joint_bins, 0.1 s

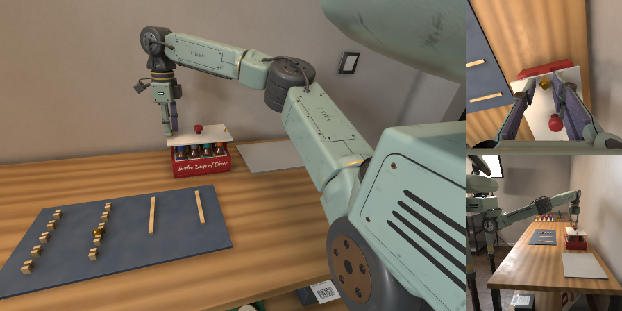R joints 10 110 -89 63 -72 100 -21, 797 246 148, 0 0 -100, 97 -24 0, 30. Torso joints 619. Base. Camera 131 222 418, 83 -24 -50, -26 -97 3

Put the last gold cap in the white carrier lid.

129 130 131 132 130 131 121 63 128 128 128 128
